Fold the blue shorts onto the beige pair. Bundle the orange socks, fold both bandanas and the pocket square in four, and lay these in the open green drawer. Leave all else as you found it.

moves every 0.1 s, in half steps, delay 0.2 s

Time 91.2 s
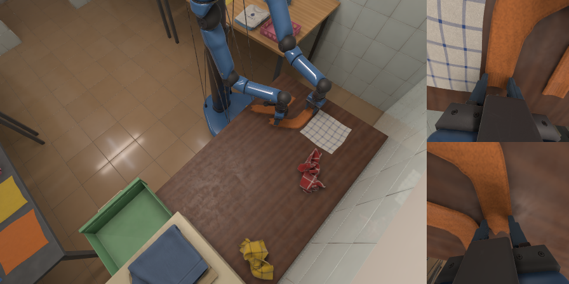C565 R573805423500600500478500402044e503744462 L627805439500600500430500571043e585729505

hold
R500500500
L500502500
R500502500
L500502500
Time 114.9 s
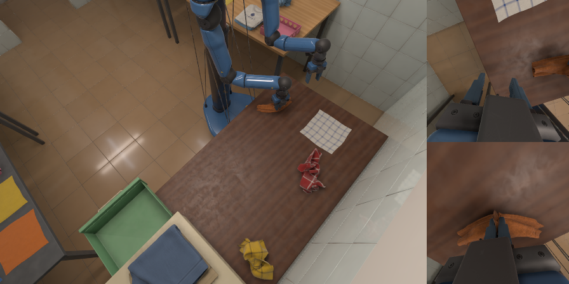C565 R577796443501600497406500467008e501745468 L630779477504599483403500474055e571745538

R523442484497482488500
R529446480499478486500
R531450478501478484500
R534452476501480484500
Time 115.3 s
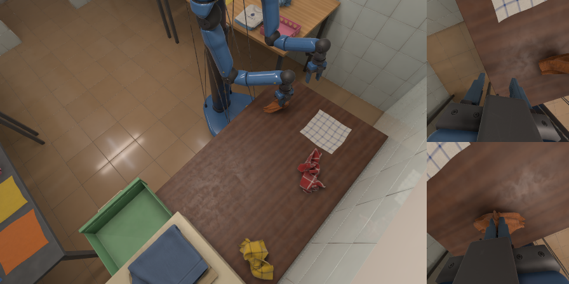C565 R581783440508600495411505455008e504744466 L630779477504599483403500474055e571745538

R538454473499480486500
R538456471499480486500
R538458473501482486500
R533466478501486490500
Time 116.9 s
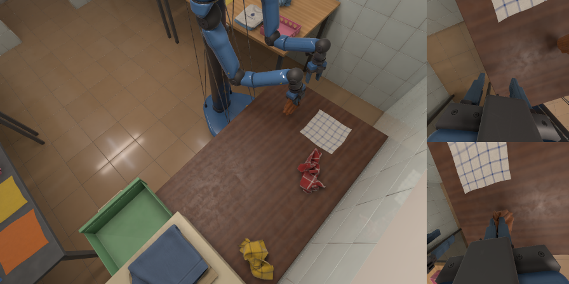C565 R595767429527596500427520435008e512741460 L630779477504599483403500474055e571745538

R491512493519490489500
R485518487525488484500
R479524481527486482500
R474530478525488482500
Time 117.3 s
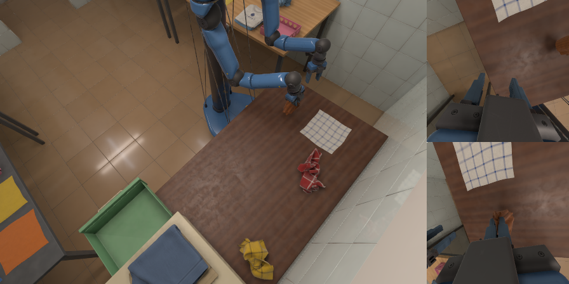C565 R594769428533594512432532434008e509742457 L630779477504599483403500474055e571745538

R470534478521494486500
R471534480519498491500
R472534478516498493500
R472536478514498495500
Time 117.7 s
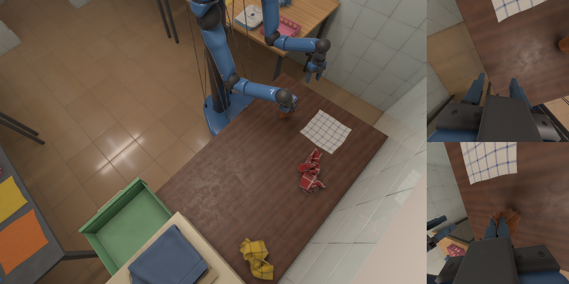C565 R588775424542586530441551437008e503743455 L630779477504599483403500474055e571745538

R470538478514500495500
R468536476512500495500
R468536476512500495500
R470534476514500495500
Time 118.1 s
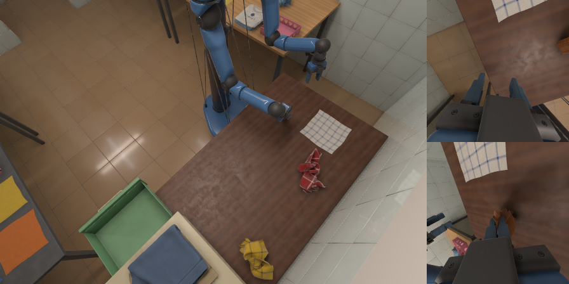C565 R582783419545580540444560443007e500743453 L630779477504599483403500474055e571745538

R470532474512500495500
R468532472508498495500
R466532472506500496500
R466530472506500496500
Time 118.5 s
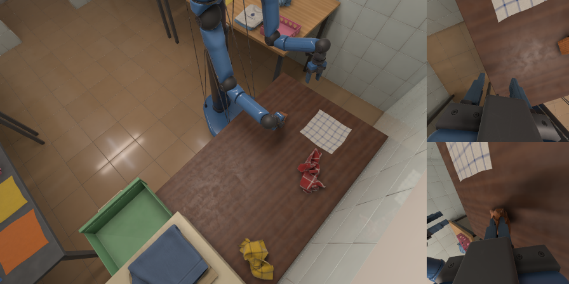C565 R575791413548574547447567448007e499742449 L630779477504599483403500474055e571745538

R466528472506500496500
R466528470504500496500
R464528468504500496500
R466524470504500496500
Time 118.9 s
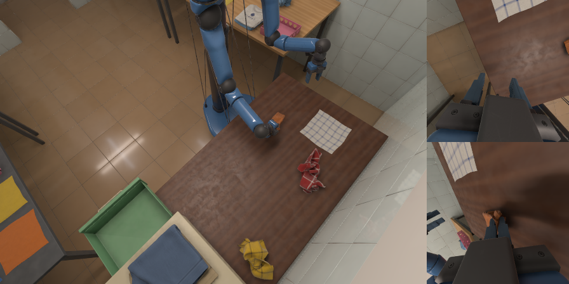C565 R568798407550570550450571451007e498741444 L630779477504599483403500474055e571745538

R472518476504500496500
R479514483
R489506491
hold
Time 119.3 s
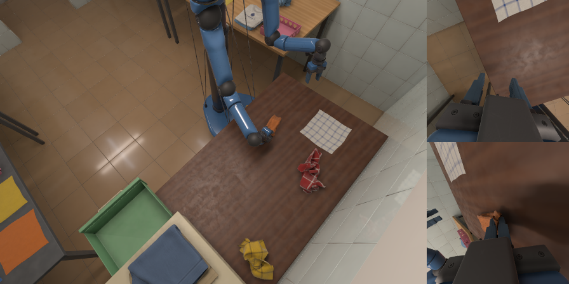C565 R561803401553567552452574453007e497739439 L630779477504599483403500474055e571745538

hold
hold
hold
R502496502502500498528
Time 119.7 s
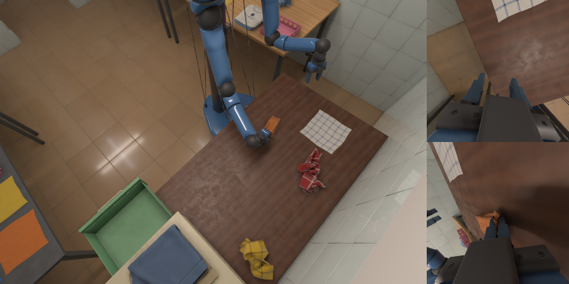C565 R560803400553568552452574453007e497739439 L630779477504599483403500474055e571745538

R506492504
R506490506
R507488508
hold
hold
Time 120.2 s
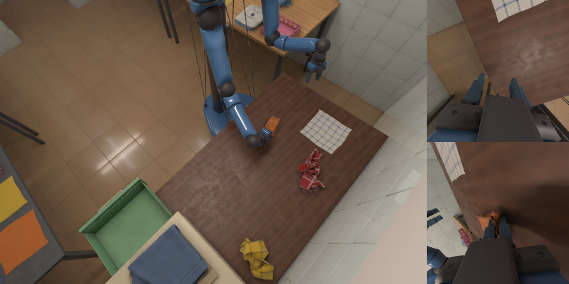C565 R561802401553567552452574453026e497739440 L630779477504599483403500474055e571745538

hold
hold
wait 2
R491498491
R481494479
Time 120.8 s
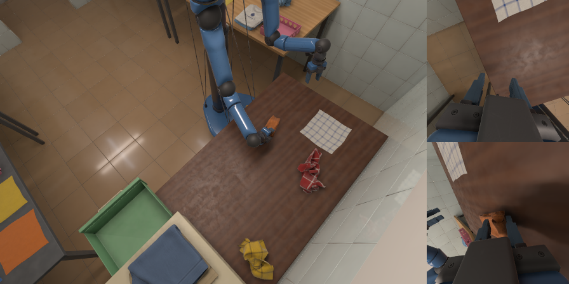C565 R562801401553567552452575453035e497739440 L630779477504599483403500474055e571745538

R470488468
R463482464498500500500
R470474474492500507500
R481468487487500515500
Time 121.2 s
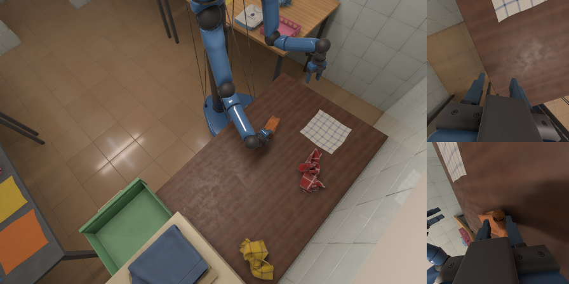C565 R557799396553567552453575453035e496738436 L630779477504599483403500474055e571745538

R486466499481500519500
R486464507479500521540
R485466509479500521540
R487470509477498520540
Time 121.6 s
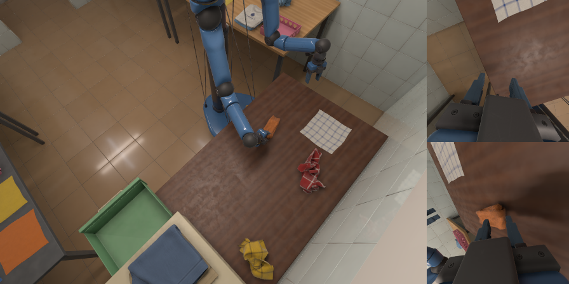C565 R552792394545578544445563446035e494741442 L630779477504599483403500474055e571745538

R491480509477494520540
R495488512477492518531
R501490516475492518500
R506490522475492518500
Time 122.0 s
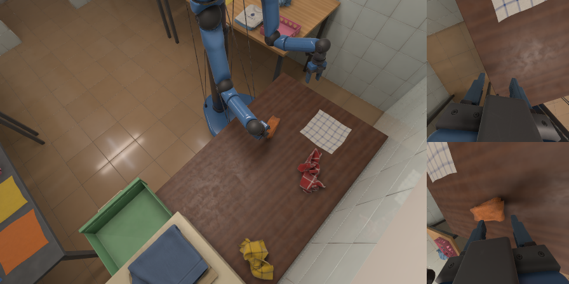C565 R550787396531590530438543435071e494743449 L630779477504599483403500474055e571745538

R510490525477490518500
R512492529477490516500
R516494533475490516500
R516494535477492516500
